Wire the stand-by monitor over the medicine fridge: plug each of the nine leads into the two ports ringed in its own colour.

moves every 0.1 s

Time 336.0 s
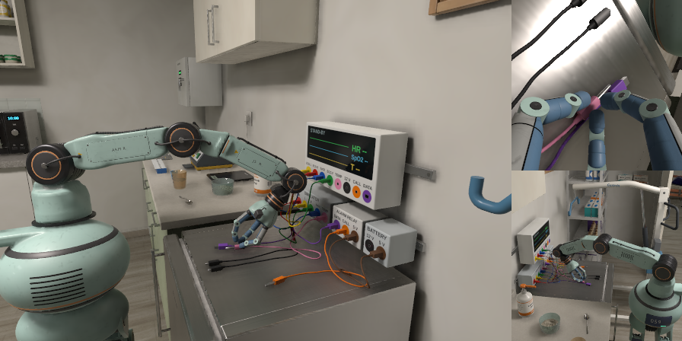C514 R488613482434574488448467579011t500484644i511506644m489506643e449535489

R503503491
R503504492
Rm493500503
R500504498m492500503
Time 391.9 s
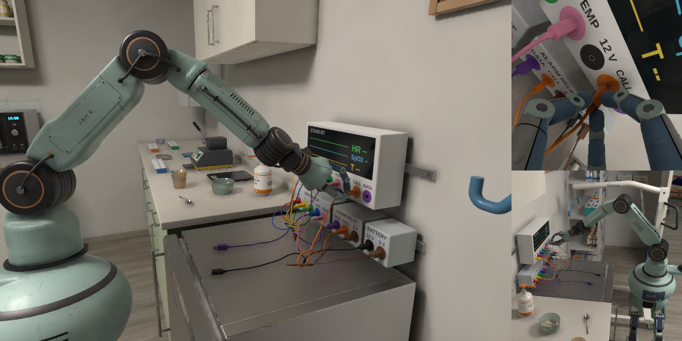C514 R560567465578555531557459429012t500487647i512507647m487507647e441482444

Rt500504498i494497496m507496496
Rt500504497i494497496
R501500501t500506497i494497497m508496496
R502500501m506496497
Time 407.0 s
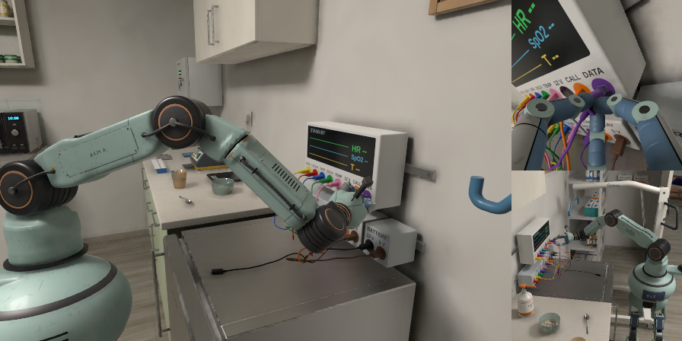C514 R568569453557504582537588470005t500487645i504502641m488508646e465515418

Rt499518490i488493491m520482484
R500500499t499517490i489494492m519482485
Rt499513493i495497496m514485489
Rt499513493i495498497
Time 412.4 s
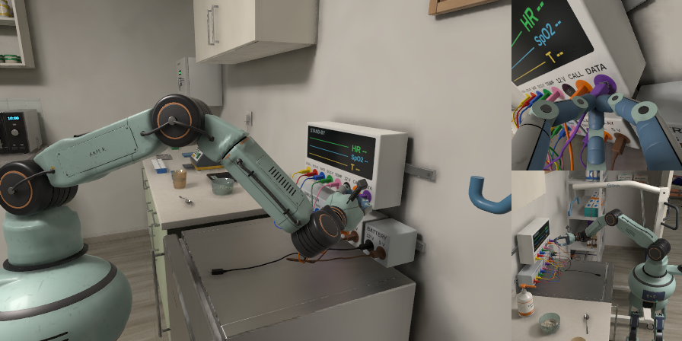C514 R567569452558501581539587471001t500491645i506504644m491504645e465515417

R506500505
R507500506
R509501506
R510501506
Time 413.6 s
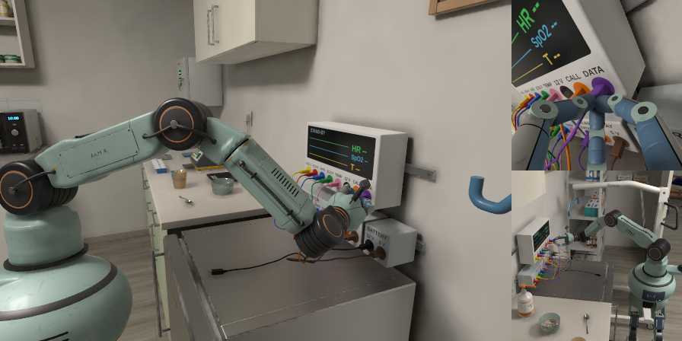C514 R568569453558500582540587472002t500490645i505504644m491505645e465516418

Rt500489501i512507502m491505501
Rt500489502i511506503m491505502
hold
Ri504502501
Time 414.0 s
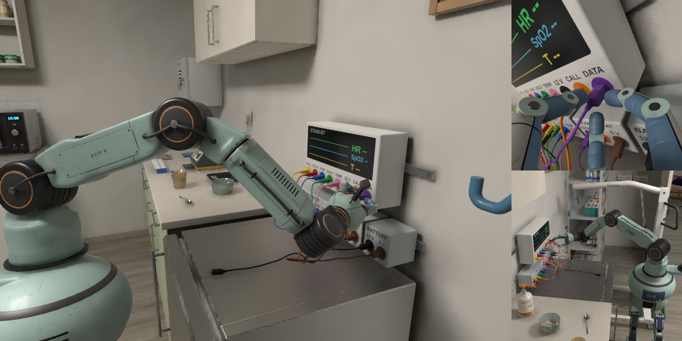C514 R568569453558500582540587471024t500479647i517510647m483510646e465516418

Rt500499500
R500500499t500501500
R499500492499500500500
R496498484498500499500
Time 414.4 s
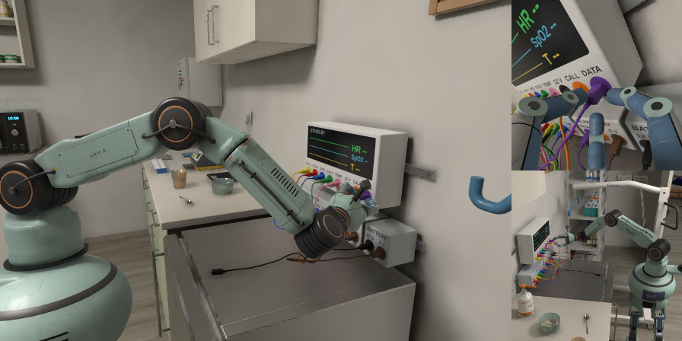C514 R568569451558501582540587471026t500479647i518511647m482510647e465516417

R486492481493499497500
R475489482485498494500
R468492488477495489500
R467498494471492486500
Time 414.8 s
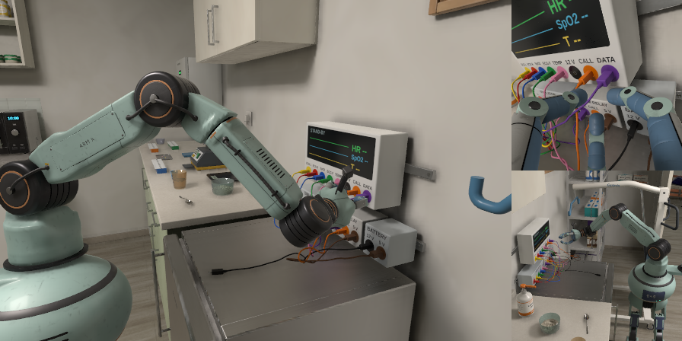C514 R556566444555515582552571452026t500480647i518511647m482510647e459504413

R470503497469489486500
R472505498469487486500
R473507499470485486500
R474508500472483487500
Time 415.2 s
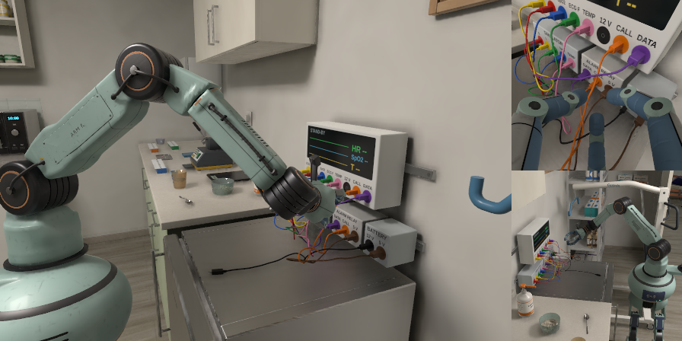C514 R545569443547539580572536440026t500480647i518511647m482510647e451492415

R478507500476484490500
R482506501480485492500
R483506501482485492500
R483506500483484492500
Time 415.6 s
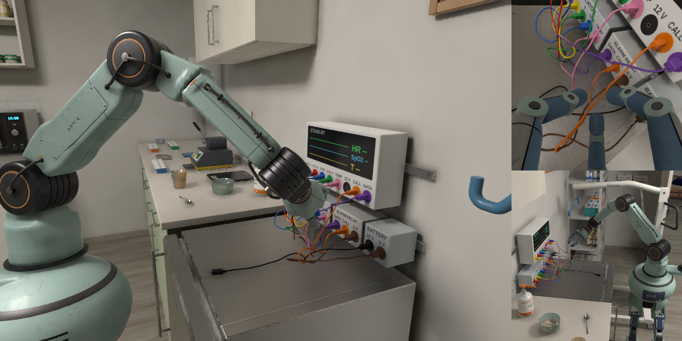C514 R536572443536557574588507452026t500480647i518511647m482510647e446486418

R480507500481479492500
R477509501479475492500
R475510501479473492500
R475509501481471492500
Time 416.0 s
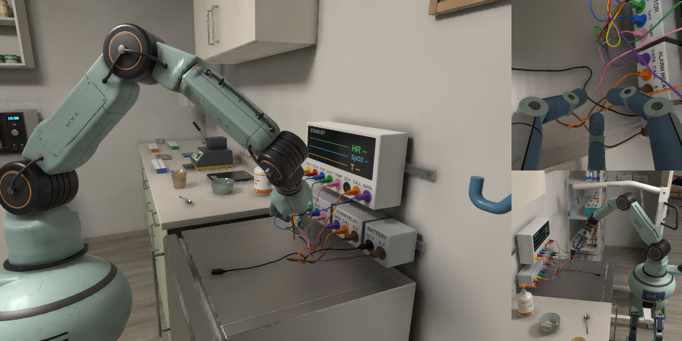C514 R524577443517576562598483493026t500480647i518511647m482510647e443483422

R476509501483470494500
R475510501484468496500
R475510501486467497500
R475510502488466498500
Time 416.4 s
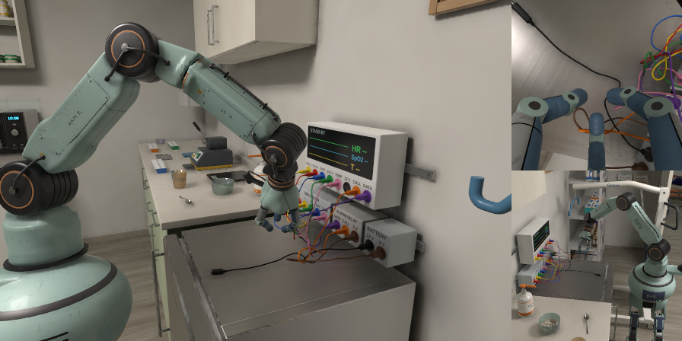C514 R514581443499587549590480538026t500480647i518511647m482510647e442481427

R475511501490466500500
R475511501492465501500
R476511501494465503500
R478510501495468504500
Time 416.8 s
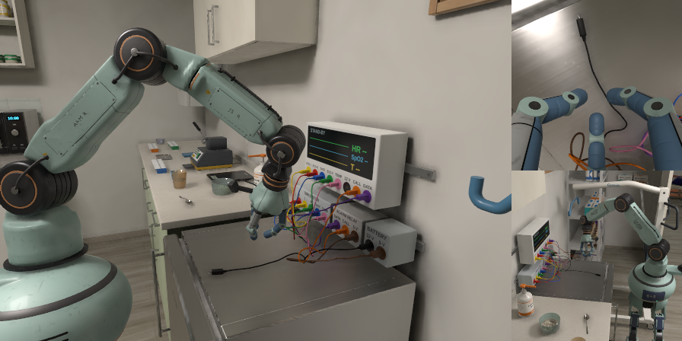C514 R501587443475592529553488584026t500480647i518511647m482510647e444483432

R481508502497474504500
R484506502499479504500
R483508501500477506500
R480510501501471508500
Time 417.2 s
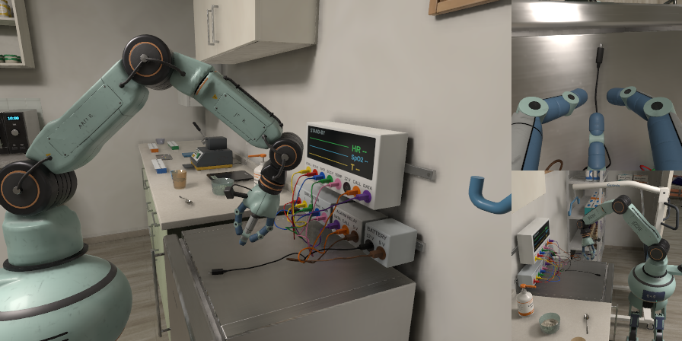C514 R494589443462591518525491597026t500480647i518511647m482510647e446485436

R478512501503469510500
R477514502505468511500
R477516501507468513500t500499500
R477518501508468515500
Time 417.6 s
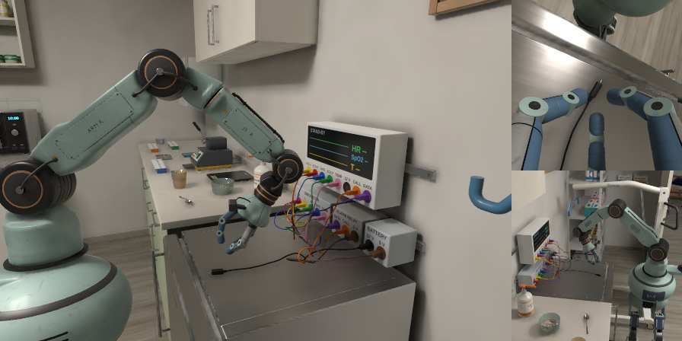C514 R482596443440580499473482595026t500479647i518511647m482510647e450491442

R481522501508472515500
R487525501507478513500
R493526501506484510500
R497525501505490507500
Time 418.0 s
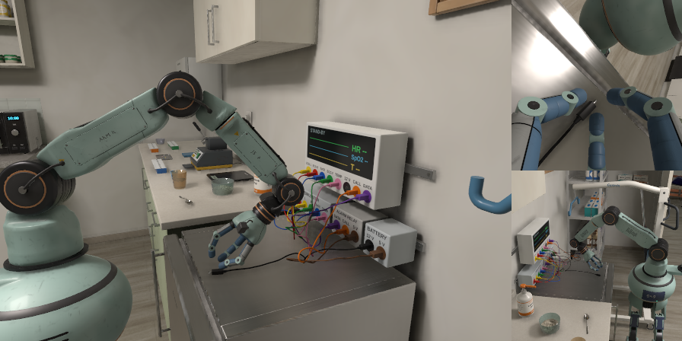C514 R476606443429569487451466580026t500479647i518511647m482510647e457503447

R500516500503495504500
hold
hold
hold
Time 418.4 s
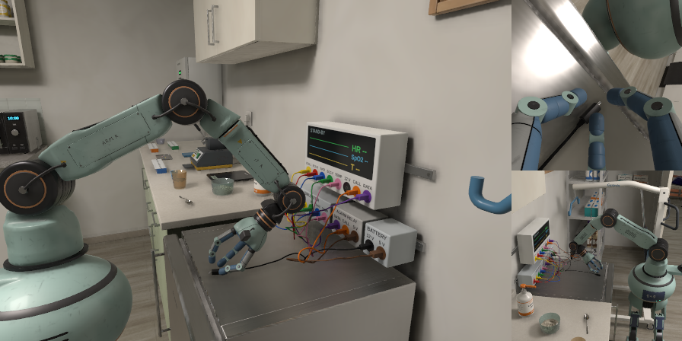C514 R476609443428568486450463578026t500479647i518511647m482510647e459507448

hold
R499502509500502499500t500502499i498499499m502499499
R498504516500504498500t500502500i498499500m501500500
R498507513500504498500
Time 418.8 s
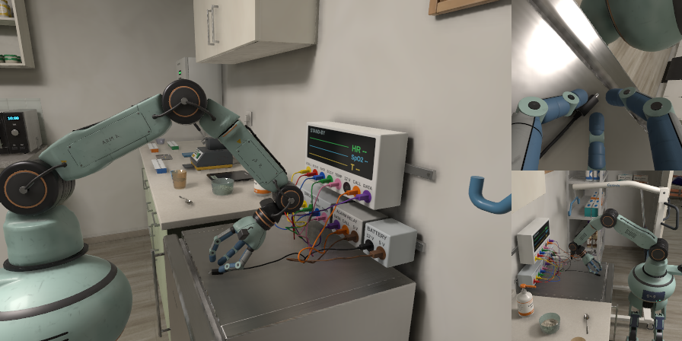C514 R476610447429569488452464580024t500480647i517510647m483510646e459507449

R499510507
R499511502
R500511500t500506500i495497500m504497500
R501508500
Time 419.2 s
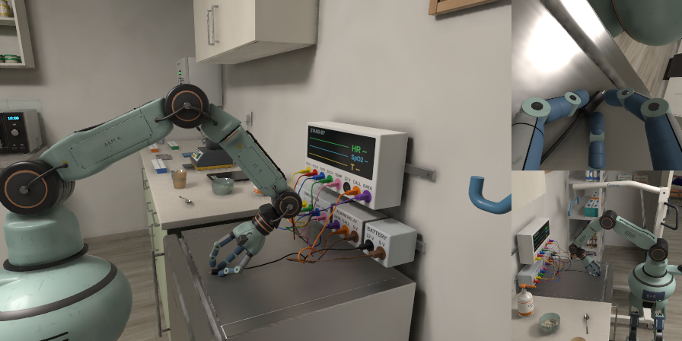C514 R476615448429569489453464581019t500483647i515509647m484509647e460509450

R502504500t500506500i495497500m504497500
Rt500501499i498499499m501499499
Rt500503498i495497497m505496497
Rt500506496i491495494m510493494
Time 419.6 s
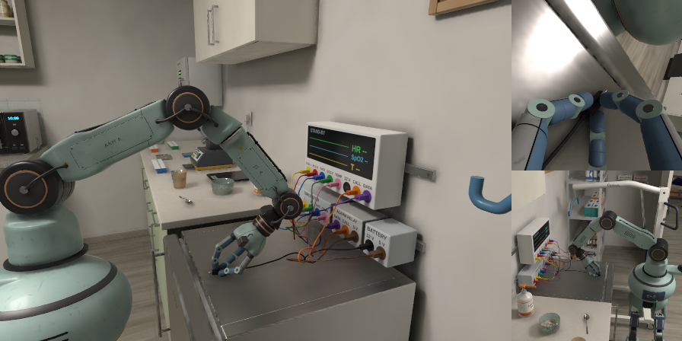C514 R476615448429569489453464581011t500487646i510506646m487509646e460510450

R500499500t500507496i491495494m510493494
R500493500t500504498i497498498m505495497
R500486500t500503499i502501501m503495498
R500483500t500504499i502501502m504494497
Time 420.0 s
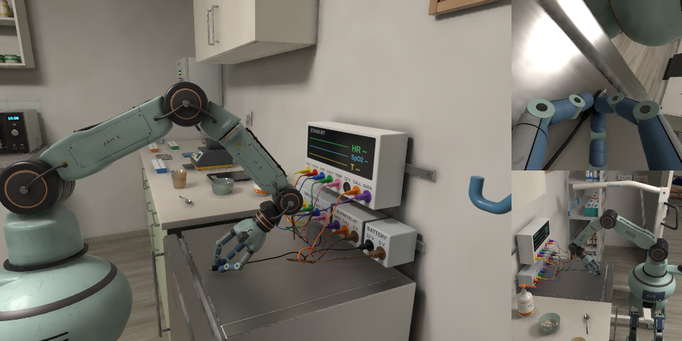C514 R476612448429569489453464580007t500487646i505503642m488509646e459508450

R500484500t500505498i500500501m506493497
R500490500t500503499i501501501m502495498
R500497500
hold
